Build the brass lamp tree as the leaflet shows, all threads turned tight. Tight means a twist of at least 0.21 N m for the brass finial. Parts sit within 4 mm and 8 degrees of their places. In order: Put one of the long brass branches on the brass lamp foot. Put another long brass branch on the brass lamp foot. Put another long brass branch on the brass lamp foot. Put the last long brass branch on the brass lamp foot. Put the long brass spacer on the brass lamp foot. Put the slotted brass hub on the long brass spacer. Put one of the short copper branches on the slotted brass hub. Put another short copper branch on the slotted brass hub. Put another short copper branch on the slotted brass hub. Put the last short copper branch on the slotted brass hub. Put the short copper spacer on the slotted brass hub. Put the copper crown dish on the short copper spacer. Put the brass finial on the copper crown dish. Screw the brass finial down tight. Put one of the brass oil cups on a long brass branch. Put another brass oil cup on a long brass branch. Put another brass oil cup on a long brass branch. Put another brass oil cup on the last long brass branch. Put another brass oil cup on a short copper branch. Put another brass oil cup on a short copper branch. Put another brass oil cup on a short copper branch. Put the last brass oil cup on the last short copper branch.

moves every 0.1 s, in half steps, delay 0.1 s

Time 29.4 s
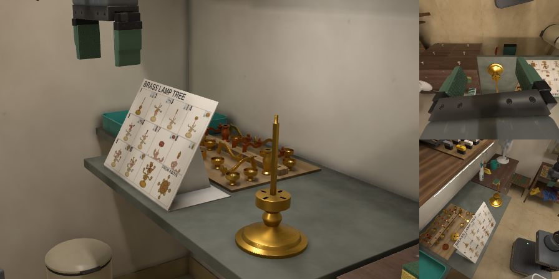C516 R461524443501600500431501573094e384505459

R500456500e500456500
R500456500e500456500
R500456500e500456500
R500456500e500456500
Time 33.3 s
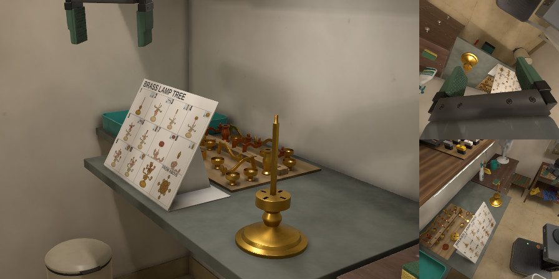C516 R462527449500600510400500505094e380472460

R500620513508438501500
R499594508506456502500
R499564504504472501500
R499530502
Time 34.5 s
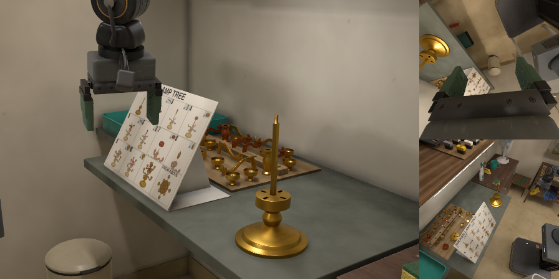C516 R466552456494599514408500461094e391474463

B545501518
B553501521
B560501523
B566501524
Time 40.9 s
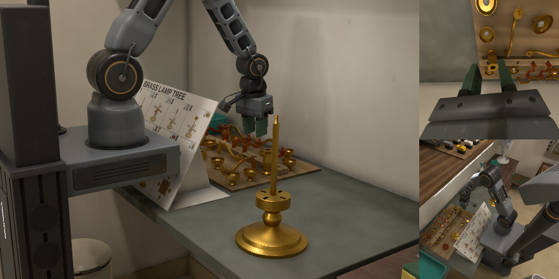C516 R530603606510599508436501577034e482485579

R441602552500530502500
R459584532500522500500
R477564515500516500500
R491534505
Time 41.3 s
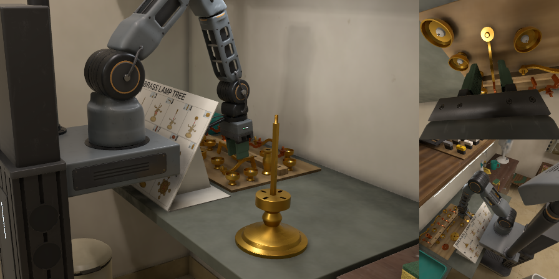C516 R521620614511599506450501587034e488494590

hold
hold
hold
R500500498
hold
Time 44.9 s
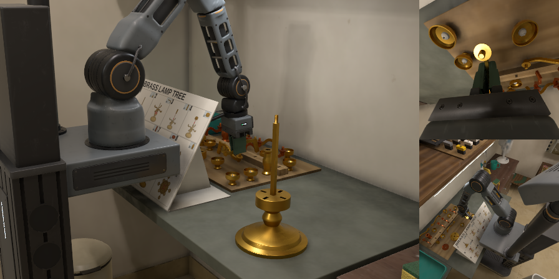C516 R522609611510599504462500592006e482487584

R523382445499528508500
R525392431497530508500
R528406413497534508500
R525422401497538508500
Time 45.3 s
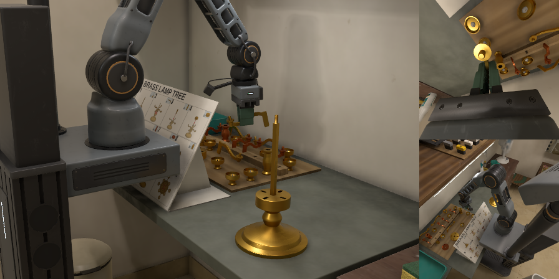C516 R527586598505600501483500598006e471477570

R522440386498540510500
R515456377498540510500
R506474369500542510500
R494490370500542510500
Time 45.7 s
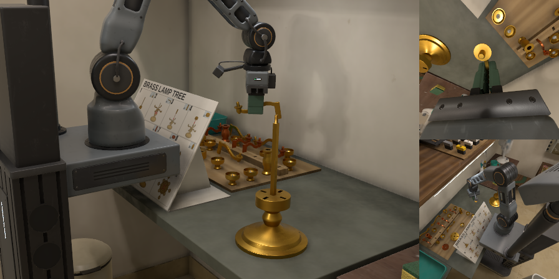C516 R530576573498600501511499599006e466474561

R484504368500542510500
R475516371500540510500
R467526375501540508500
R458534378501540508500
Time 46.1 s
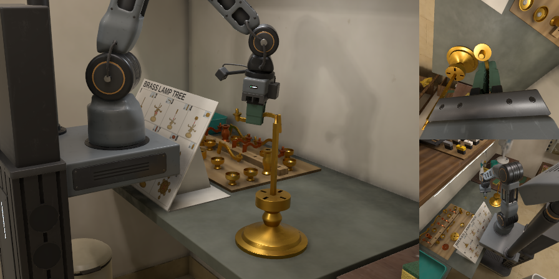C516 R525579547493600504540499592006e466474553

R447542383501538508500
R444548390503534509500
R442552404503532507500
R444556419503528505500
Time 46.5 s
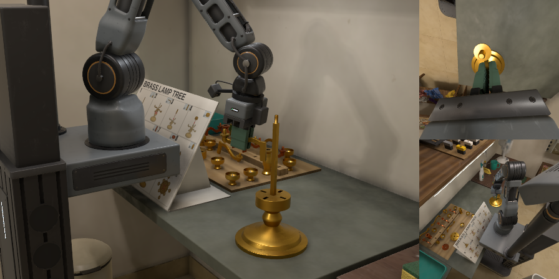C516 R514588524489599510561499579006e469476544

R462550446501522504500
R482538473499516504500
R495522491
R498508498500502500500
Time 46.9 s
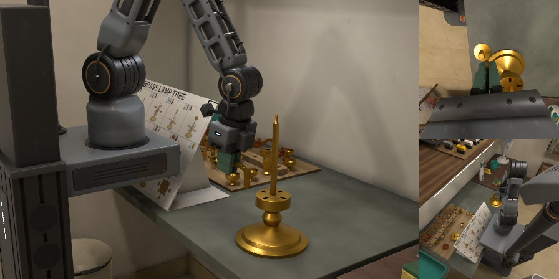C516 R509596517488599512570500571006e473479538

hold
hold
R521502511
R539504524500498500500
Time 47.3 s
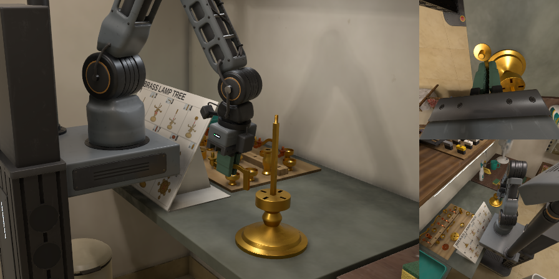C516 R509596517488599512570500571006e473479538

R550510530
R546514527500498500500
R530518517
R511518506
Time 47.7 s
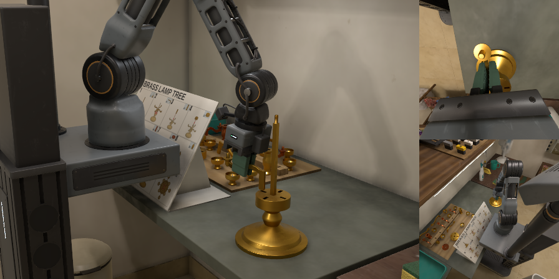C516 R519599523487599512569500572006e480482539

hold
hold
R498504500
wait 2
R496500499
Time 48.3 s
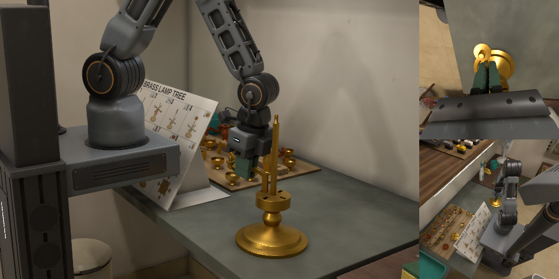C516 R520600523489599511569500572006e481483539

R496498499
R496500499
R498504500
hold
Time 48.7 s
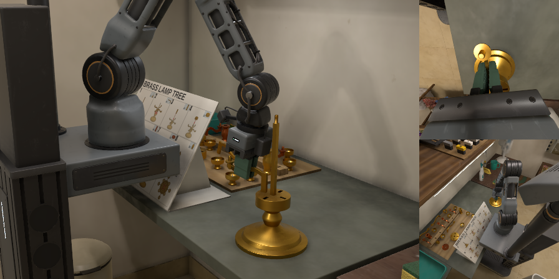C516 R519600523488599511569500572006e480482538

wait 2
R500504500
hold
R498504500
hold
R498504498
R498502500
R498502502502500502500
R499504504
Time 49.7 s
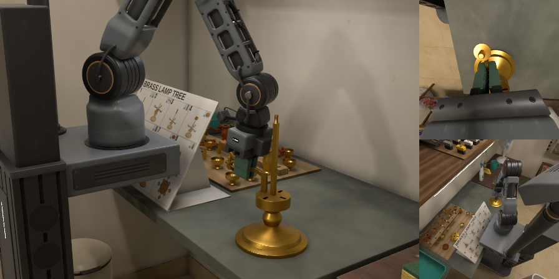C516 R519600523489599511569500572006e480482539

R500504502
R502502502
R502502500
R502504498
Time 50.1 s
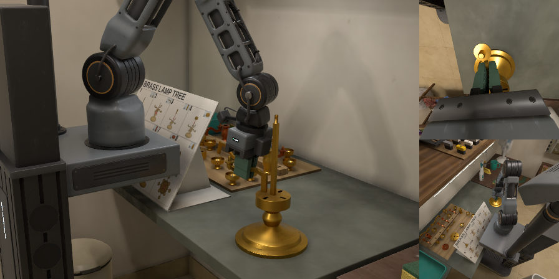C516 R519600523489599511569500572006e480483539

R500504498
R499504496
hold
R496502497
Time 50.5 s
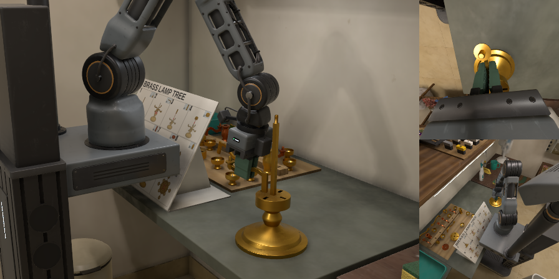C516 R519600522489599511569500572006e480483538

R496502499
R494502499
R492504501
R491504503
R491502505
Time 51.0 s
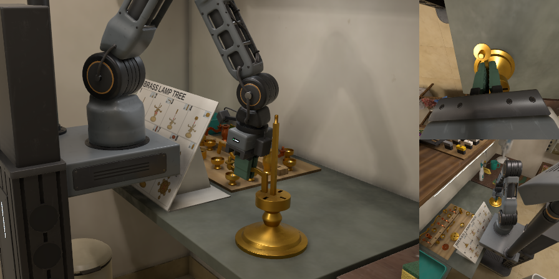C516 R519600522489599511569499573006e480482538

R498502502501500504500
R500502498502498502500
R501504496500496502500
R500504498
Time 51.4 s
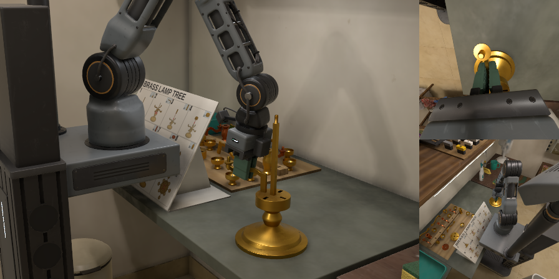C516 R519600523488599512568499574006e481483538

R502504500500498500500
R502504500500498500500
R500504498
R500502500502500502500
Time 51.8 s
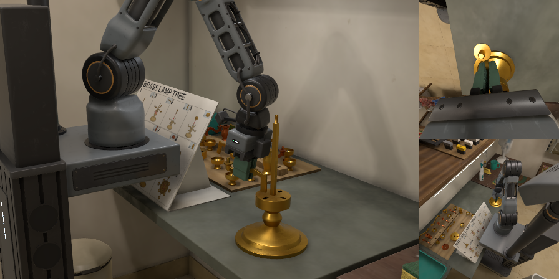C516 R519601523487599512567500575006e481483538

R500502500
R500502500504500503500
R500502500502500502500
R500504500501500504500
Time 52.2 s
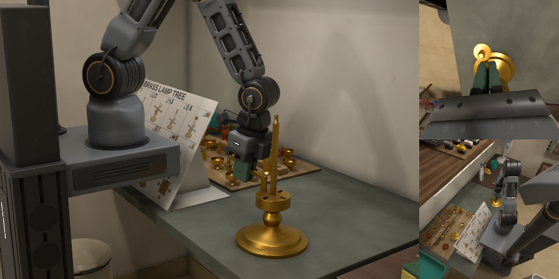C516 R519602523486598513567500575006e482484537

R500504500501500504500
R500504502504500503500
R498504502504502503500
hold
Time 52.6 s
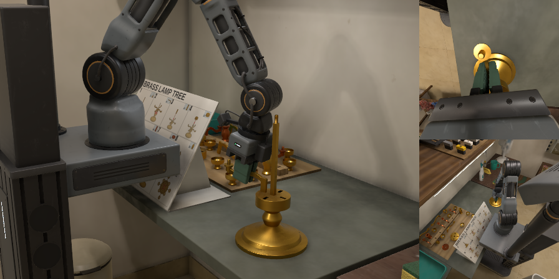C516 R519603523484598515567500575006e484485537

R498504502501500504500
R498504502503500505500
R498504502
R498504502
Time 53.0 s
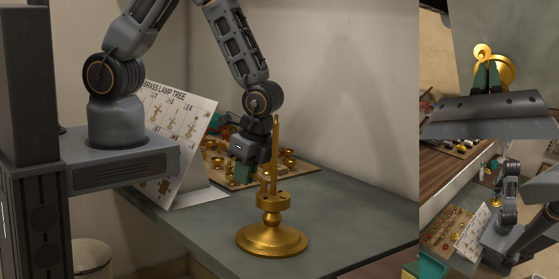C516 R519603523482597516567500574006e485486536

R498506500
hold
R500506500503502505500
R500506500
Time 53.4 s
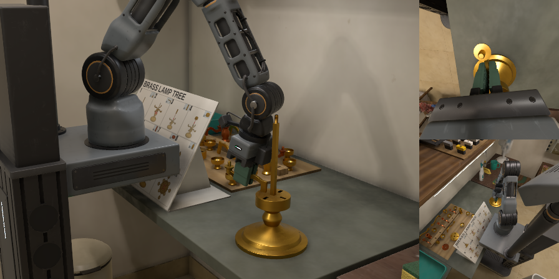C516 R519604523482597516567500574006e485486536

hold
R498506500
R500506498
R500506498502500502500
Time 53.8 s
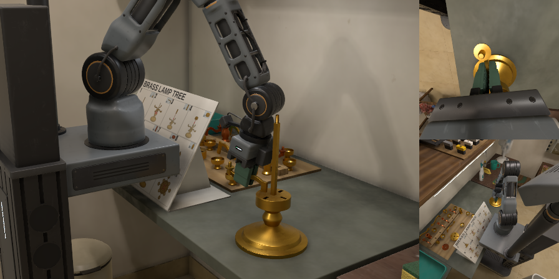C516 R519604523482597516568500574006e485486536

hold
hold
R502504498500502502500
R502500498500500500500
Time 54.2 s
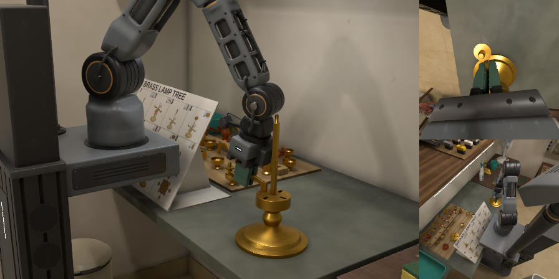C516 R519604523482597516568500574006e485486536

hold
hold
hold
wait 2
R503502496498500498500
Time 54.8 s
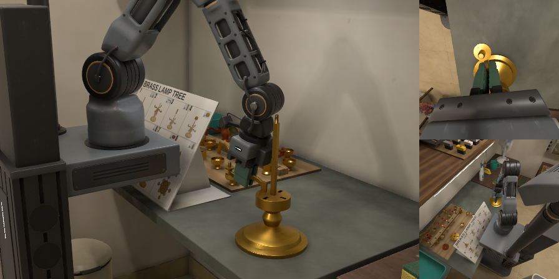C516 R519604523482597516568500574006e485486536

R505504497495500493500
R505506497493500493500
R505506497493500493512
hold
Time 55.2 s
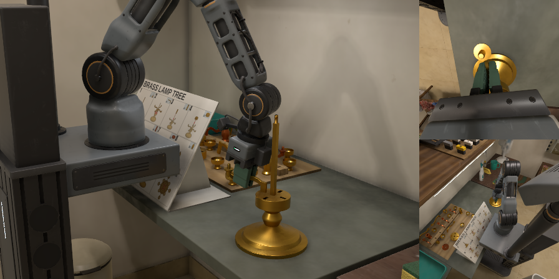C516 R519605523486598512568500574006e484486537

hold
hold
hold
R502502498
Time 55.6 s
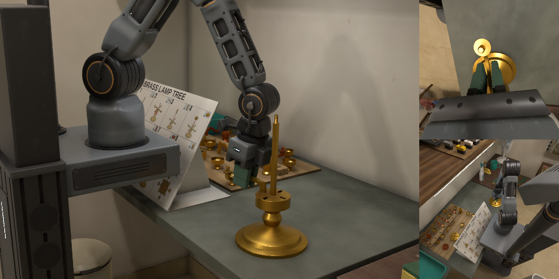C516 R519605522487598512568500574018e484486537

hold
hold
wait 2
R498500502
hold
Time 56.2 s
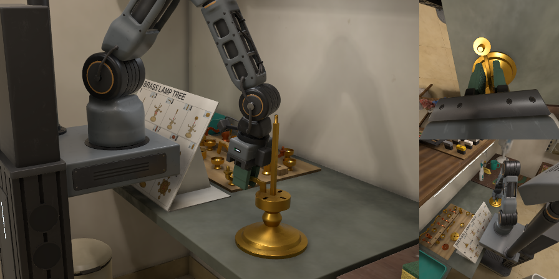C516 R519606522487598512568500574018e484486536

R500500502
hold
hold
R500480500
R500458502500498500500
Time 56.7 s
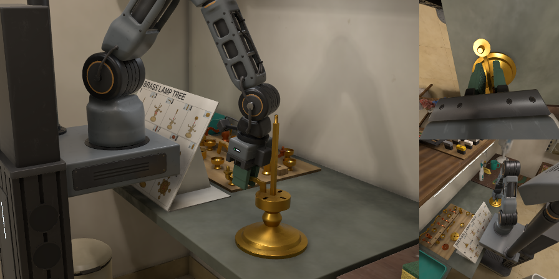C516 R519604523487598512568500574018e484485537

R502436510498486498500
R508426528497470495500
R515422559495452493500
R519426586495438491500
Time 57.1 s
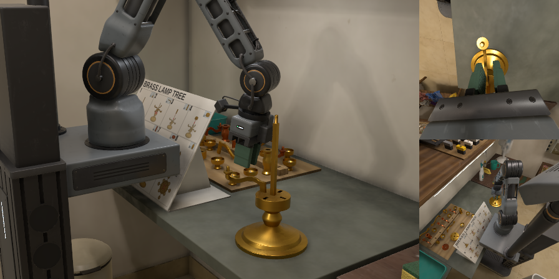C516 R520592527488599508556500583018e477480542

R518440608496428489500
R514452618498424490500
R513464625500420488500
R510474629502416488500
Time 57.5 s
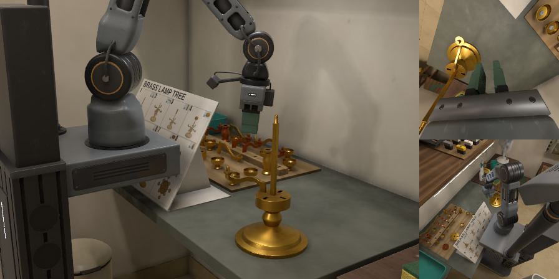C516 R524579553495600499500501600018e463473556

R506484632504414486500
R502492634508414487500
R495500635510412489500
R493506637510410489500
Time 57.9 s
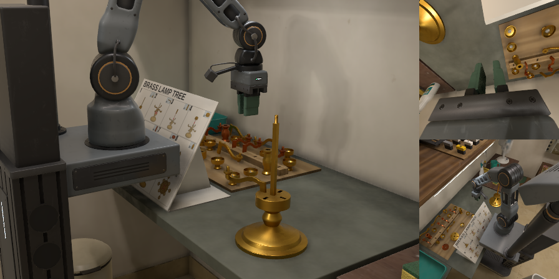C516 R524576580504600502442501582018e460473562

R489514636512412490500
R483522635515414492500
R480534632515414496500
R478544628515416496500
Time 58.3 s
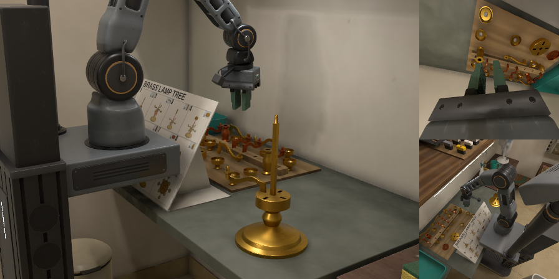C516 R521581608505599513405501532018e465475570

R477556622516420498500
R476564616516424500500
R478580606514428502500
R479592594512434504500
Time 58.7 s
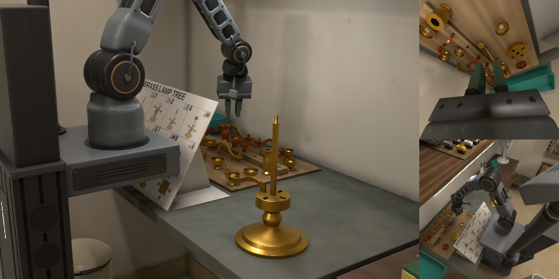C516 R516593632495597522403500478018e475483584

R486600577512444504500
R493598558510454503500
R497582536506468503500
R499558520504480501500
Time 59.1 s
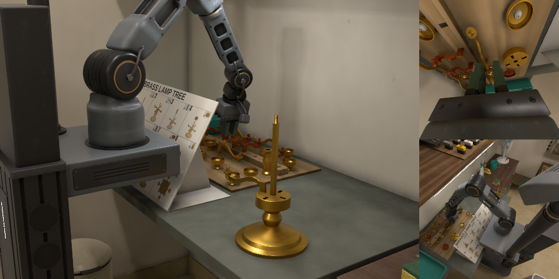C516 R514612644485596523416500446018e485497597

R501532508
R502512502502498500500
hold
hold
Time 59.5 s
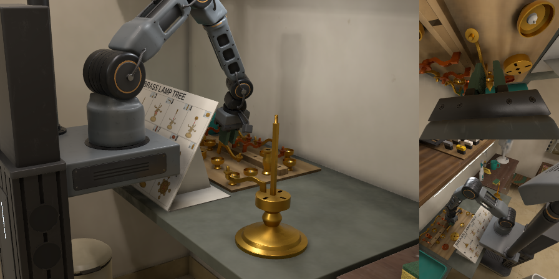C516 R514616646484596524418500443018e487500599

R504504513
R506510527500498500500
R506518529
R505526523500498502500
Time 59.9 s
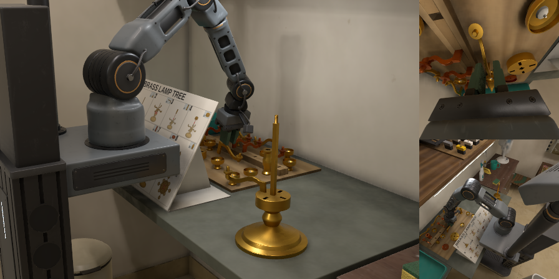C516 R515618650483596524419500442018e488503602

R502534512
R501542506
R500538502
R500530500
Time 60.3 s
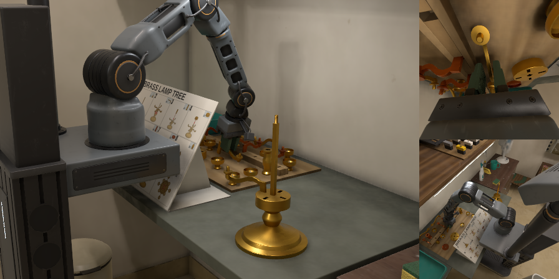C516 R515625652482596524419499442018e490508604

R500516500
hold
hold
R500500500500500500482
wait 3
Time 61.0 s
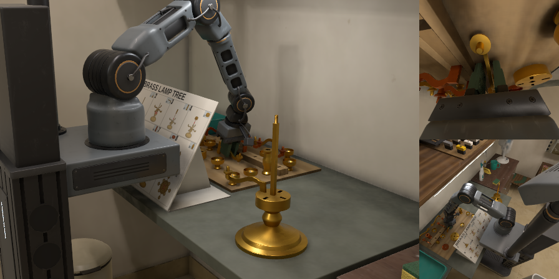C516 R515628652482596524419500442018e491511606

hold
hold
hold
hold
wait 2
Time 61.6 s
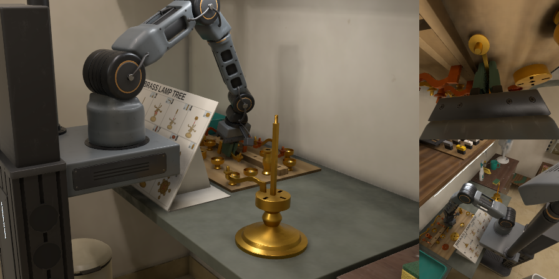C516 R515628652482596524419500442006e491511606

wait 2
R503480494
R506460485500498498500
R517442456498498498500
R528436423496496497500
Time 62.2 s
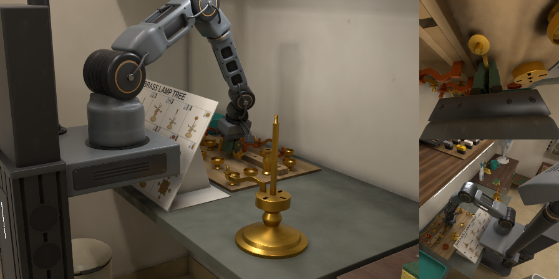C516 R516624650483596524419500441006e490508604

R540440399494496497500
R544448383494496497500
R545456377495496495500
R543460375493496495500
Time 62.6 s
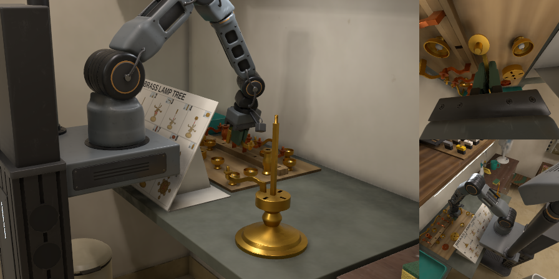C516 R524611628485597520421500439006e490494587

R543464375493496495500
R546468373493494495500
R546470373493494495500
R544472371493494495500
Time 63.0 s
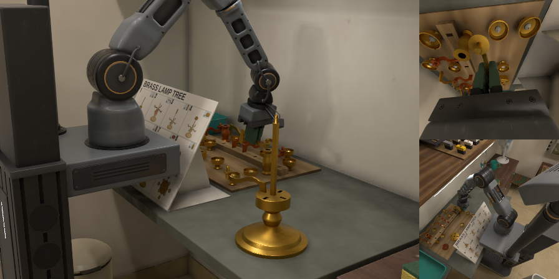C516 R534604602488598516423501436006e490489573

R542474371493496495500
R544476371493496495500
R544478369493496495500
R542480371493494495500
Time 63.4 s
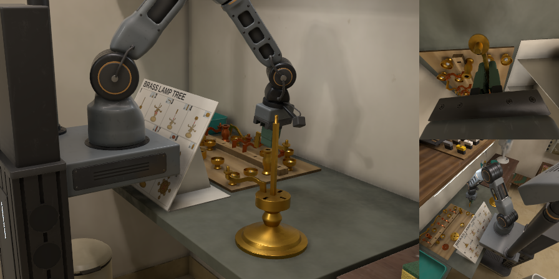C516 R542598576491599511425501434006e490487561

R542480369493494495500
R540482369493496495500
R539486366493496495500
R537488366493496495500
